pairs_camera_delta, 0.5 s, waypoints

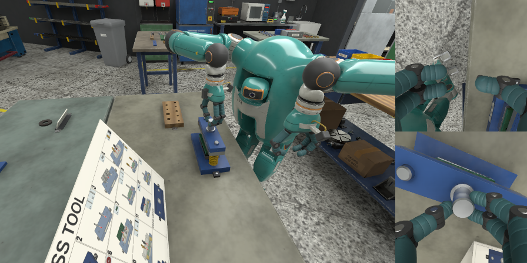R 49 -40 754, -5 82 56, 58 48 -66, 15, tips 0 -16 144, 12 18 146, -12 14 145. L 264 65 583, -3 82 58, -98 8 -16, 30, tips 0 24 130, 12 -23 131, -12 -23 131. Base. Camera 553, 3 -82 -57

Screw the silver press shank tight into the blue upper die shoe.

R: position x=+5 y=-2 z=+2 rotation rx=-2.8 ry=+50.3 rz=+34.6 grip=-14 thumb thumb_x=+0 thumb_y=+21 thumb_z=-10 index index_x=+0 index_y=-18 index_z=-7 middle middle_x=+0 middle_y=-12 middle_z=-5 | L: position x=+0 y=-1 z=+0 rotation rx=+0.4 ry=+0.1 rz=-0.1 thumb thumb_x=+0 thumb_y=+1 thumb_z=+0 index index_x=+0 index_y=+0 index_z=+0 middle middle_x=+0 middle_y=-1 middle_z=+0 | base forward=+0 left=+0 turn_left=+0.0
